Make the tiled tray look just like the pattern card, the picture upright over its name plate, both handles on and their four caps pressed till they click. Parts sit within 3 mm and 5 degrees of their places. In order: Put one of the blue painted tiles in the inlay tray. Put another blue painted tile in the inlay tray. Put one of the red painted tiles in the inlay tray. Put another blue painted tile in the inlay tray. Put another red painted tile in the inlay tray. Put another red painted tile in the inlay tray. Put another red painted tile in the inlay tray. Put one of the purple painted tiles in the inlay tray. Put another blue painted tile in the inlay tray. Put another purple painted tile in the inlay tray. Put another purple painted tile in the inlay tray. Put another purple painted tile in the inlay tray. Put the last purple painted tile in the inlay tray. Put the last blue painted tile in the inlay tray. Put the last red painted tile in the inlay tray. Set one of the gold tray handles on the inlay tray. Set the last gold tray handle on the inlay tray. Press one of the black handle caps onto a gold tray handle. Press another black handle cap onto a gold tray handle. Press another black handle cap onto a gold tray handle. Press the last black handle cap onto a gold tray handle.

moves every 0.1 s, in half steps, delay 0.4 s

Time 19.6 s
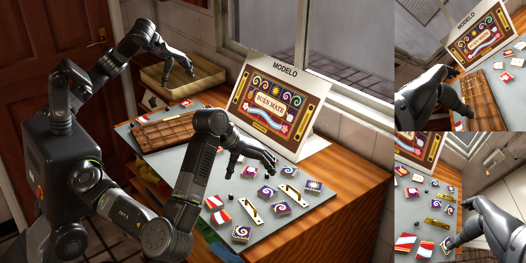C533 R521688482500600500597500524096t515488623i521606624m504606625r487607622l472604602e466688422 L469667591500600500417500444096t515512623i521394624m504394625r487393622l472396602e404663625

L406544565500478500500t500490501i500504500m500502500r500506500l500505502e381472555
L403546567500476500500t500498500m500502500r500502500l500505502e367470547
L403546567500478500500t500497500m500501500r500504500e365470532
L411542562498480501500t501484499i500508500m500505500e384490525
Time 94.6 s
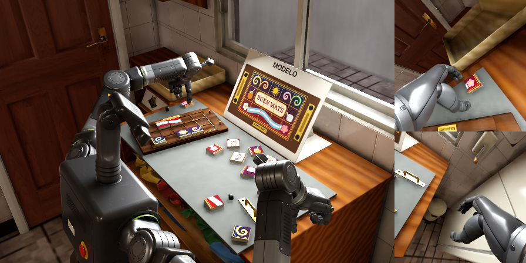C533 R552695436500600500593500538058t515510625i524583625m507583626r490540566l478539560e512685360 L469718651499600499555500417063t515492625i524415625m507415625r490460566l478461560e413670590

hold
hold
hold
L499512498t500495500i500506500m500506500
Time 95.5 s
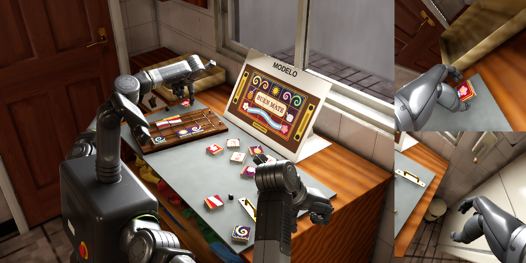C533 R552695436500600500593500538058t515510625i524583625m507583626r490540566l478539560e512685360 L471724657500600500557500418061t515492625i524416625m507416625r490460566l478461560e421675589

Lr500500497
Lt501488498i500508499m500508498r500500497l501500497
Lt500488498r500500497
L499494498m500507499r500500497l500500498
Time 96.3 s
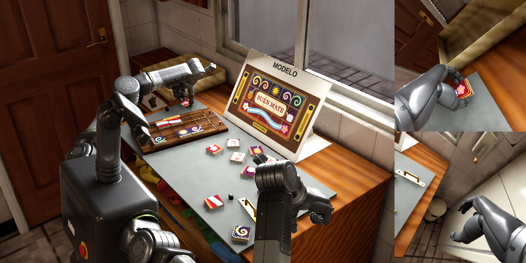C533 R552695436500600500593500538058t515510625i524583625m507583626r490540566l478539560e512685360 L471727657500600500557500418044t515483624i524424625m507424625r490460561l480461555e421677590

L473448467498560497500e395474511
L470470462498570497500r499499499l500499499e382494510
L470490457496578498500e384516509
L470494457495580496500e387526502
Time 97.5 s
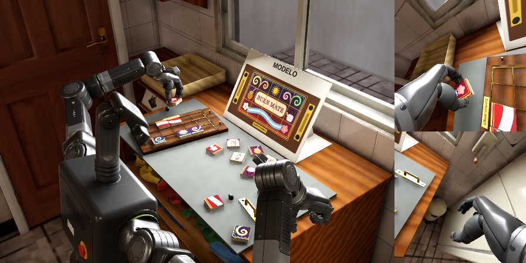C533 R552695436500600500593500538058t515510625i524583625m507583626r490540566l478539560e512685360 L459713638501600494444496417044t515483624i524425625m506424625r490457556l478458551e375679591

L471498455495582503500e495500496
L471498455495582503500e502494499
L471498455495580503500e511492503
L472498454496582505500e516492504
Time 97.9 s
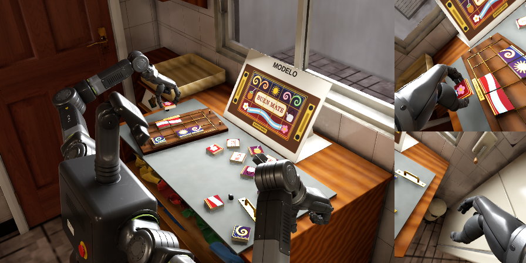C533 R552695436500600500593500538058t515510625i524583625m507583626r490540566l478539560e512685360 L453712629496600492408493462044t515483624i524425625m506424625r490457556l478458551e367685590

L471498455496582505500e522488506
L472498454496582505500
L472500454499580505500
L472500454499578505500
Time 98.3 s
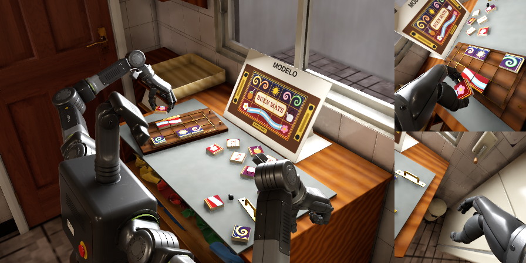C533 R552695436500600500593500538058t515510625i524583625m507583626r490540566l478539560e512684360 L447713620490599493402492518044t515483624i524425625m506424625r490457556l478458551e367684590

L473504458499572505500
L476512463499564505500
L482520474500546504500
L490524483500530504500
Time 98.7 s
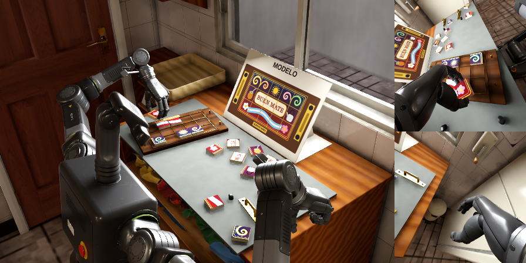C533 R552695436500600500593500538058t515510625i524583625m507583626r490540566l478539560e512685360 L441713611485599500428489568044t515483624i524425625m506424625r490457556l478458551e371683591

L495516491
hold
L499498498500500500500
hold
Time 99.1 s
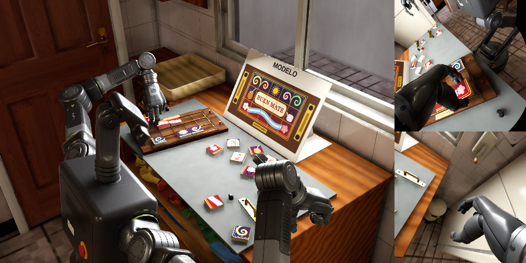C533 R552695436500600500593500538058t515510625i524583625m507583626r490540566l478539560e512685360 L437715605484599505458488590044t515483624i524425625m506424625r490457556l478458551e373683591

hold
L495496499499500498500
L491498496500500496500
L492504495
L496512498t502487498i499507499
L499516498
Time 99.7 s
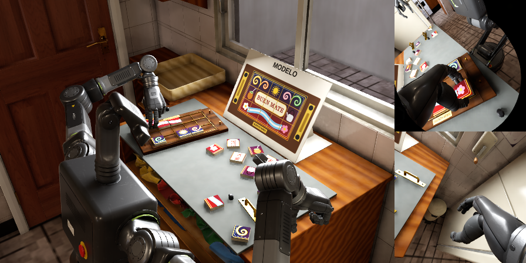C533 R552695436500600500593500538058t515510625i524583625m507583626r490540566l478539560e512685360 L436718604483598506464488592044t515483624i524425625m506424625r490457556l478458551e373684592

L499514498
hold
L501500497
L502498496
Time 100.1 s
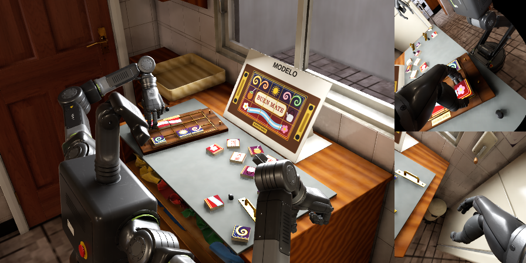C533 R552695436500600500593500538058t515510625i524583625m507583626r490540566l478539560e512685360 L435718604485599506463489592044t515483624i524425625m506424625r490457556l478458551e371685591

L502498496499500498500
L499500498496500489500
L494502501494498478500
L492502502493498481500
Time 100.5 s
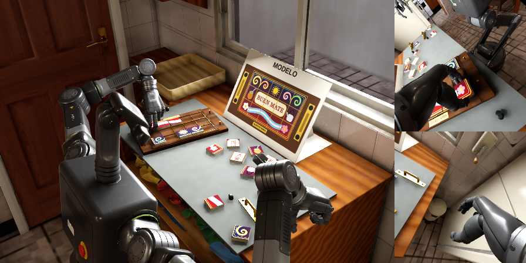C533 R552695436500600500593500538058t515510625i524583625m507583626r490540566l478539560e512685360 L435721604485599506463489592044t516483624i524425625m506425625r490457556l478458551e371685591

hold
hold
hold
L499498498
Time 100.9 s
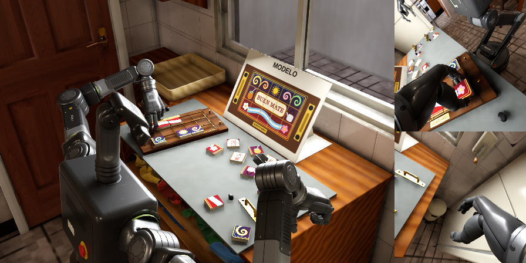C533 R552695436500600500593500538058t515510625i524583625m507583626r490540566l478539560e512685360 L436721603490599504463492593044t516483624i524425625m506425625r490457556l478458551e369687590

Lt500490499i499505499m500504499
L499500498t500497500i500502500m500501500
L499500498t500501500i500499500m500499500
L499500498t500501500m500499500
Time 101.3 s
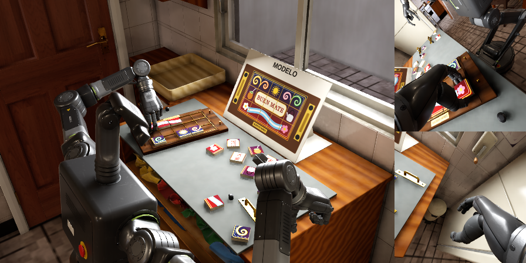C533 R552695436500600500593500538058t515510625i524583625m507583626r490540566l478539560e512685360 L436722604496600502462497592044t516483624i524425625m506425625r490457556l478458551e367688590

Lt500501500i500498500m500498500
Lt500502500i500497500m500497500
Lt500505500i500494500m500494500r500501501l500501501
Lr500501502
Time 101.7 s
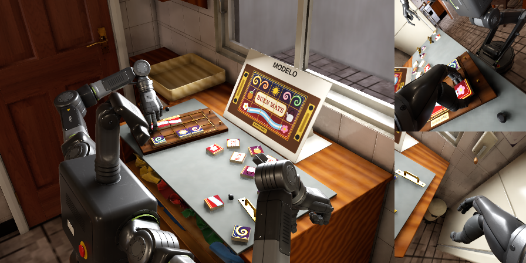C533 R552695436500600500593500538058t515510625i524583625m507583626r490540566l478539560e512685360 L436722604496600502462497592046t516485625i524424625m506424625r490457556l478458551e367688590

Lm500496500r500502506l501502505
Lr500501504l501501504
Li500499500r500501507l501501506
Lr500501505
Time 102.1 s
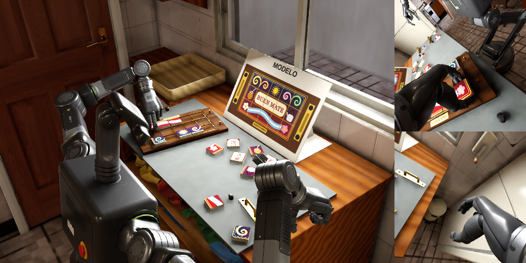C533 R552695436500600500593500538058t515510625i524583625m507583626r490540566l478539560e512685360 L435722604496600502462497592054t516488625i524419625m506419625r490457556l478459551e367688590

L499494498l500501504
L499492498
L499490498r500500501
hold
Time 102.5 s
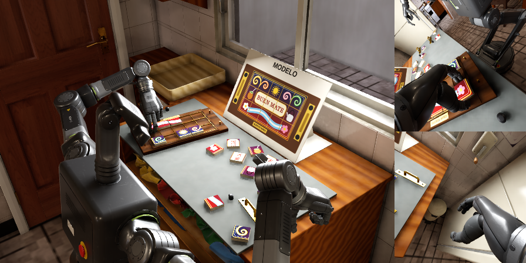C533 R552695436500600500593500538058t515510625i524583625m507583626r490540566l478539560e512685360 L435722604496600502462497592058t516490625i524417625m506417625r490459562l479460556e367688590

L500496500
hold
hold
hold
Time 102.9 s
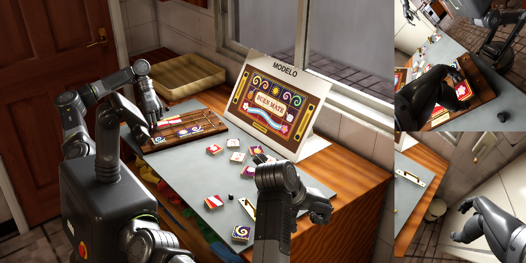C533 R552695436500600500593500538058t515510625i524583625m507583626r490540566l478539560e512685360 L435721604496600502462497592059t516490625i524417625m506417625r490460566l478461560e367688590

L496482493499500498500
L492466486496500498500
L481466465491500493500
L475480447487500489500
L475496450487500489500
L483508464491500493500
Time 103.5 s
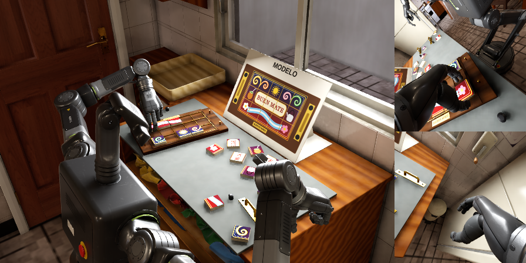C533 R552695436500600500593500538058t515510625i524583625m507583626r490540566l478539560e512685360 L436721604496600502462497592059t516490625i524417625m506417625r490460566l478461560e367687590

L491516482493500497500
L499516494t499500500
L503510501
L505504501
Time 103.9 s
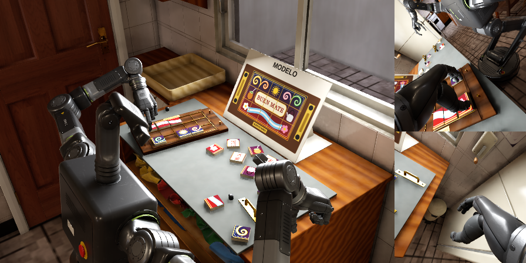C533 R552695436500600500593500538058t515510625i524583625m507583626r490540566l478539560e512685360 L432716595502600495462506592059t516490625i524417625m506416625r490460566l478461560e361690588

L509500504
L512500504
L512500504
L511498503
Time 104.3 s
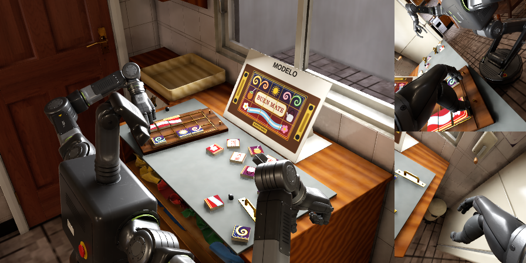C533 R552695436500600500593500538058t515510625i524583625m507583626r490540566l478539560e512685360 L431719592503600492462509592059t515490625i524417625m506416625r490460566l478461560e359692587

hold
L500496500
L491494496
L484490493
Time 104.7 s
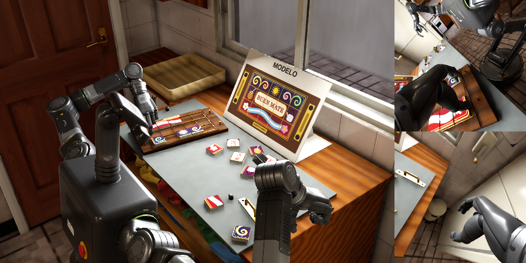C533 R552695436500600500593500538058t515510625i524583625m507583626r490540566l478539560e512685360 L433719593503600492462509592059t515490625i524417625m506416625r490460566l478461560e360691587

L487490494
L493494497
hold
hold
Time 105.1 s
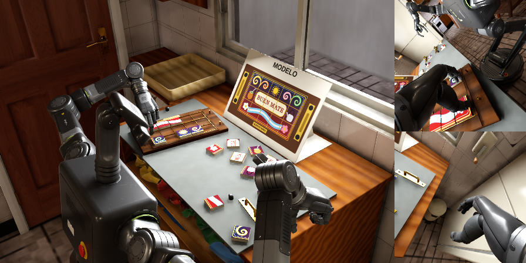C533 R552695436500600500593500538058t515510625i524583625m507583626r490540566l478539560e512685360 L434719594503600492462509592059t515490625i524417625m506416625r490460566l478461560e361691588

L506486487500494500500t500498500i500502500m500502500
L516474472501488502500t500496500l501500499
L533472446503476501500t500498500l501500500
L549480422503464501500t500497500i500502500m500502500
L561488403503456501500t500501500i501500500m500501500
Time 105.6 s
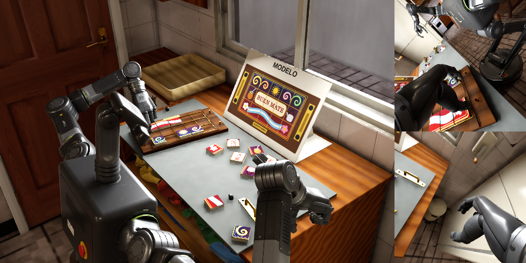C533 R552695436500600500593500538058t515510625i524583625m507583626r490540566l478539560e512685360 L432718593504600492462509592059t515490625i524417625m506416625r490460566l478461560e360692587

L569492394503452501500t500501500i500499500m500499500
L573496389502448499500t500501500i500499500m500499500e508488502
Re497496499 L572498387500446500500e521474508
L572500387500446500500e539458511
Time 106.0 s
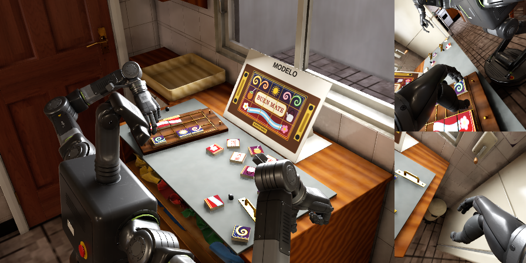C533 R552695436500600500593500538058t515510625i524583625m507583626r490540566l478539560e512685360 L438714583504600494448507585054t515488625i524419625m506419625r490460566l479461560e358692586

L572500387500448500500e561440517
L572498390502448499500
L570498391500450500500
L568498392500450500500
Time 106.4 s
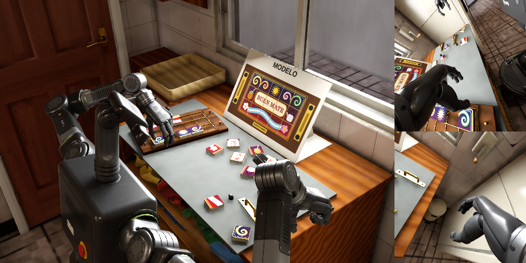C533 R552695436500600500593500538058t515510625i524583625m507583626r490540566l478539560e511684360 L452713562504600497422505562055t515488625i524418625m506418625r490460566l479461560e360689587

L569498394500450500500e652378470
L572498390500450500500e668370437
L573500389501448502500e673376408
L569504394498450501500e662400385
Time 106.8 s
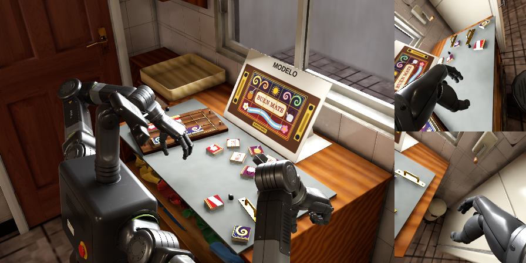C533 R552695436500600500593500538058t515510625i524583625m507583626r490540566l478539560e512685360 L467713539503600499405503530055t515488625i524418625m506418625r490460566l479461560e377674590

L563510399498452501500
L554520414500458500500
L544534429500466500500
L529540455499476498500
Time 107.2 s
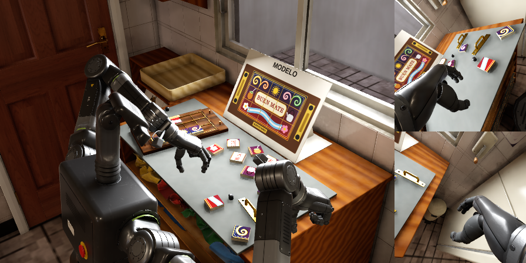C533 R552695436500600500593500538058t515510625i524583625m507583626r490540566l478539560e512685360 L481713517501600501400501496055t515488625i524418625m506418625r490460566l479461560e410649579

L513538478497488499500
L500524493
L497510499
hold
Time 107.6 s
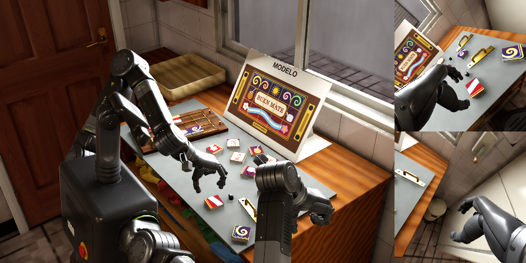C533 R552695436500600500593500538058t515510625i524583625m507583626r490540566l478539560e512684360 L493718499500600501406500467055t515488625i524418625m506418625r490460566l479461560e437638556

hold
hold
L498510501502498499500
L501522502e513502487
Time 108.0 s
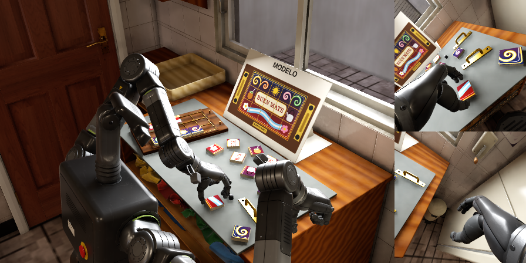C533 R552695436500600500593500538058t515510625i524583625m507583626r490540566l478539560e512684360 L495723496500600500408500461055t515488625i524418625m506418625r490460566l479461560e443640552

L500520500500498500500
hold
hold
hold
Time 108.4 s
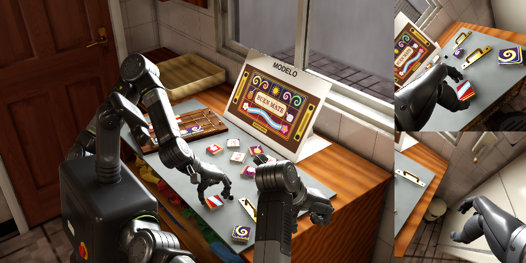C533 R552695436500600500593500538058t515510625i524583625m507583626r490540566l478539560e512684360 L495724496500600500408500461055t515488625i524418625m506418625r490460566l479461560e443640551

hold
L497498502
hold
L497498502
L497498502
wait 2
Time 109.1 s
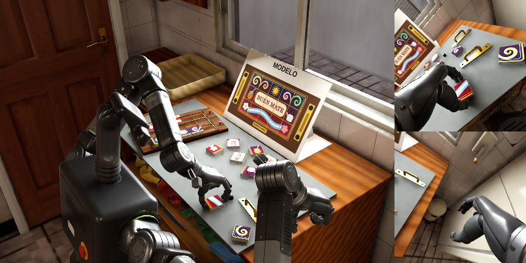C533 R552695436500600500593500538058t515510625i524583625m507583626r490540566l478539560e512684360 L496727496500600500408500460055t515488625i524418625m506418625r490460566l479461560e445640550

hold
Lt500495500i500505500m500505500
L499498498499500498500
Lt500495500i500505500m500505500
Lt500496500i500504500m500504500
Li500501500m500502500
L498496501t501492499i500503500m500503499r500500498l500499498
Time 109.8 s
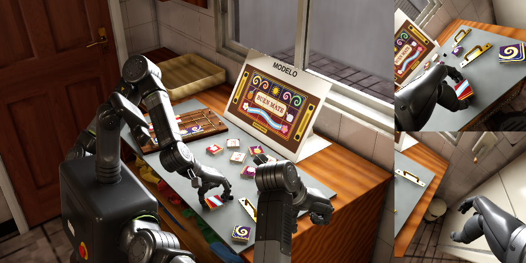C533 R552695436500600500593500538058t515510625i524583625m507583626r490540566l478539560e512684360 L495727496500600500408500460051t515486625i524421625m506421625r490460566l479461560e444640550

L498478504500502500500t501487498i499505499m500505498r500500497l500500497
L494458510500504500500i499506499l501500497
L491442531500512500500t501487498i499508499m500508499r500500497l501500497
L487438557501520502500m500508499r500500497
L481448586502530503500l500500498e409518594
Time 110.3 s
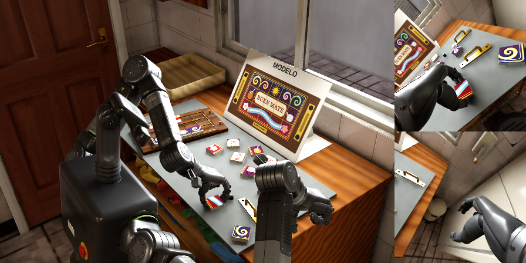C533 R552695436500600500593500538058t515510625i524583625m507583626r490540566l478539560e512684360 L496726496500600500408500460045t515483625i524423626m506424625r490460565l479461559e444641550

L478466604502538503500r500500497l500500498e398540603
L476484619503544505500e390562608
L473494626503548505500t500487498m499506498r500499497l500499498e387580600
L474498628505548504500e390584582
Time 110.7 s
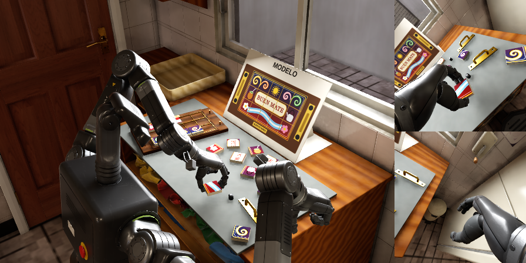C533 R552695436500600500593500538058t515510625i524583625m507583626r490540566l478539560e512684360 L495717502500600500405500468044t515483625i523424625m507424626r490460562l479461556e435639559

L474498628507548503500e398584563
L472498629507548503500i500506499r500499498l500499499e408580545
L471498627505548501500e422570530
L472500629505548501500e438562521
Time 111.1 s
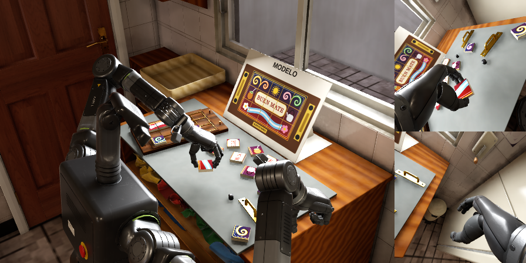C533 R552695436500600500593500538058t515510625i524583625m507583626r490540566l478539560e512685360 L489712528497600503400497501043t515483625i523424625m506425625r490459558l479460553e413651580

L474498628507550500500t501486498i499507499r499499499l500499499e459550513
L474498628508550502500e473540509
L474498628507548500500e490528506
L472498629507548500500e499522505
